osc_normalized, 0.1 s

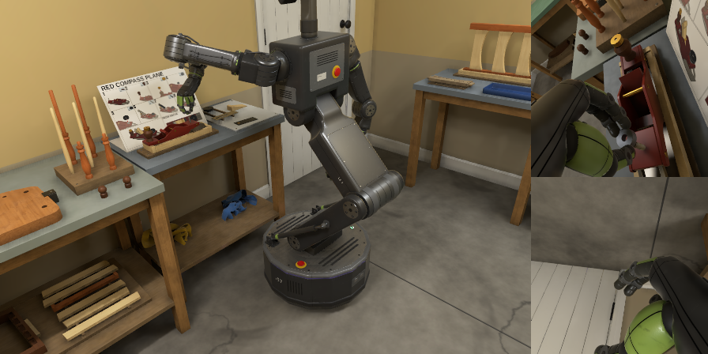R 181 -362 434, 81 -59 4, 15 13 -98, 70, tips 15 5 124, 24 89 125, 6 90 126, -10 40 66, -22 39 60. L 449 314 891, 0 1 -100, 24 -97 -1, 17, tips 15 -31 124, 24 -63 125, 6 -62 125, -10 -43 56, -22 -42 51. Base. Camera -1033 1173 1443, 67 -57 -48, -68 -73 -7

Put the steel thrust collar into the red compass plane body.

[0.000, 0.000, 0.000, 0.000, 0.000, 0.000, -0.45, 0.000, 0.000, 0.000, 0.000, 0.000, 0.000, 0.000, 0.000, 0.000, 0.000, 0.000, 0.000, 0.000, 0.000, 0.000, 0.000, -0.006, -0.018, 0.000, 0.000, 0.000, 0.96, 0.000, 0.000, 0.000, 0.000, 0.000, 0.000, 0.000, 0.000, 0.000, 0.000, 0.000, 0.000, 0.000, 0.000, 0.000, 0.000, 0.000, 0.000]
